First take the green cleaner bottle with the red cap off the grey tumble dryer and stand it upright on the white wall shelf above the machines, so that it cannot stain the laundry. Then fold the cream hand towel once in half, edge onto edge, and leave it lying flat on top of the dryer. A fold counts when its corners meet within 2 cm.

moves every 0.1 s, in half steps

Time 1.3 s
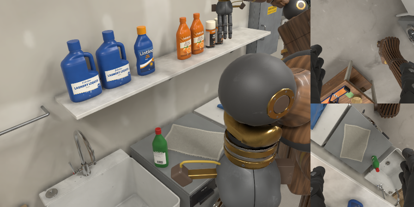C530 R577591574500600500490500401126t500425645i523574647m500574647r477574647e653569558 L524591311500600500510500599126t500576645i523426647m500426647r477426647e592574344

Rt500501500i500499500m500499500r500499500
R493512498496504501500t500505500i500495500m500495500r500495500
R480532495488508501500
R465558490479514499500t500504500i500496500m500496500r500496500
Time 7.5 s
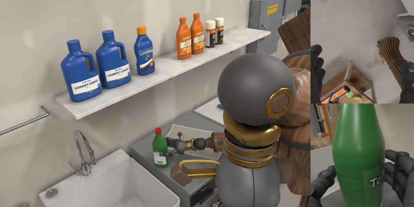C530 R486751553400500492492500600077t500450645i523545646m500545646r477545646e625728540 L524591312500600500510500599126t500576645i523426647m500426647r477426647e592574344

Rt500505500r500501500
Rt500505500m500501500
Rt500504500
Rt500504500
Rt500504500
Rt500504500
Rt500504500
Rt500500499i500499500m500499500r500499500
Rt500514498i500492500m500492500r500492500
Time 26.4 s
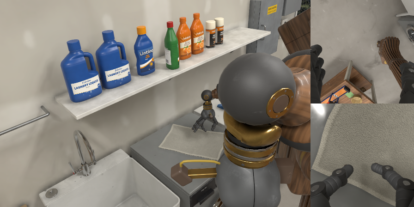C530 R568762609503598479402499480030t500476644i523602629m500523646r477602629e642680593 L524591312500600500510500599126t500576645i523426647m500426647r477426647e592574344

R571498512497434497500
R569498512497434497500
R567498513497434495500
R563500514496434493500
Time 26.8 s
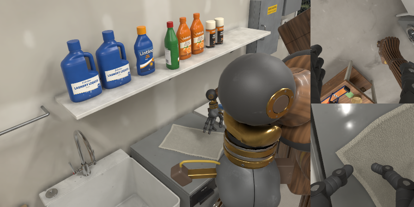C530 R583762612517597482424501435030t500476644i523602629m500523646r477602629e645666597 L524591312500600500510500599126t500576645i523426647m500426647r477426647e592574344

R559506514494436493500
R555510515494440493500
R545520514495452495500
R531532509497468497500
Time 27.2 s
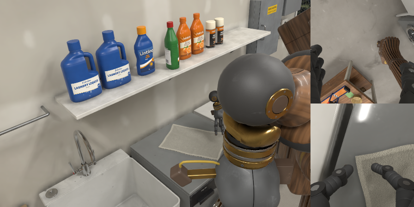C530 R594766615527595487455500411030t500475644i523602629m500523646r477602629e645662598 L524592312500600500510500599126t500576645i523426647m500426647r477426647e592574344

R515538503498484499500
R504534501
R500522500
hold
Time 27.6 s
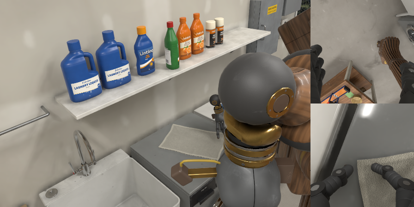C530 R595772615528595487459499409030t500476644i523602629m500523646r477602629e648675594 L524591312500600500510500599126t500576645i523426647m500426647r477426647e592574344

R500500498
hold
R500500500
R499504502
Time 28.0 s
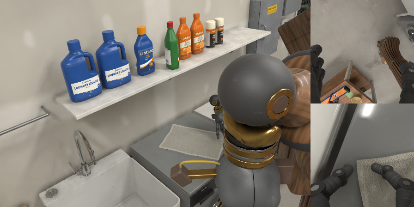C530 R595772615528595487459500409030t500476644i523602629m500523646r477602629e648675594 L524592312500600500510500599126t500576645i523426647m500426647r477426647e592574344

R497506503
R495508503
R494510501
R494510501
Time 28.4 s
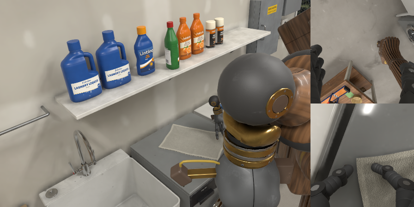C530 R594774616528595487459500409030t500476644i523602629m500523646r477602629e647679592 L524591312500600500510500599126t500576645i523426647m500426647r477426647e592574344

R498508500
R500508502
R502510500
R500510500
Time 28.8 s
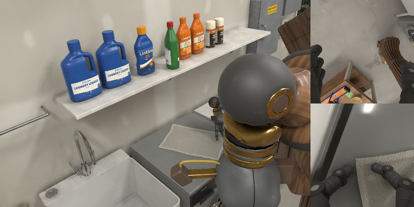C530 R593776616528595487459500409030t500476644i523602629m500523646r477602629e647683591 L524591312500600500510500599126t500576645i523426647m500426647r477426647e592574344

R500510500
R500510500
R502510500
R500500500
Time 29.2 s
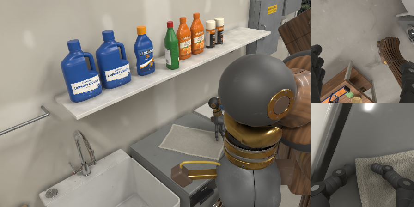C530 R593777616528595487459500409029t500476644i523602629m500522646r477602629e647685589 L524592311500600500510500599126t500576645i523426647m500426647r477426647e592574344

Rt500500501
Rm500501501
hold
Rm500501501
